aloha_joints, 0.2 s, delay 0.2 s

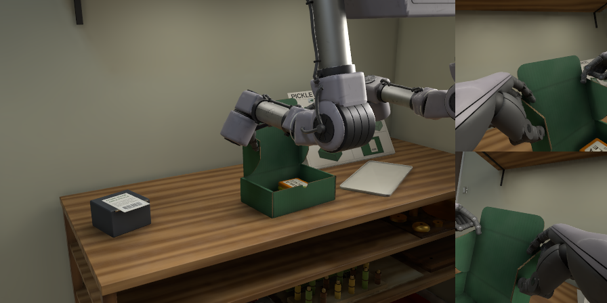R joints -17 -4 112 59 -43 -40, 427 -88 198, 35 60 -72, 82 18 54, 29, tips 15 16 124, 23 77 126, 5 44 75, -11 41 66, -27 37 60. L joints -20 -1 114 60 -39 -37, 421 111 198, 38 -58 -72, -83 13 -54, 29, tips 15 -16 124, 23 -77 125, 5 -44 74, -11 -40 66, -27 -38 59. Torso joints 611. Base. Camera -658 817 525, 83 -48 -27, -51 -86 -3
[-0.343, -0.017, 1.985, 1.039, -0.679, -0.651, 0.30, 0.015, -0.016, 0.124, 0.023, -0.077, 0.125, 0.005, -0.044, 0.074, -0.011, -0.040, 0.066, -0.027, -0.038, 0.059, -0.303, -0.066, 1.955, 1.029, -0.746, -0.693, 0.30, 0.015, 0.016, 0.124, 0.023, 0.077, 0.126, 0.005, 0.044, 0.075, -0.011, 0.041, 0.066, -0.027, 0.037, 0.060, 0.611, 0.000, 0.000, 0.000]

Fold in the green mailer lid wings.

[-0.249, 0.033, 1.990, 0.927, -0.921, -0.615, 0.29, 0.015, -0.018, 0.125, 0.023, -0.077, 0.125, 0.005, -0.044, 0.073, -0.012, -0.040, 0.066, -0.027, -0.038, 0.059, -0.216, -0.029, 1.958, 0.918, -0.965, -0.657, 0.29, 0.016, 0.017, 0.124, 0.023, 0.077, 0.126, 0.005, 0.044, 0.075, -0.011, 0.041, 0.066, -0.027, 0.037, 0.060, 0.611, 0.000, 0.000, 0.000]
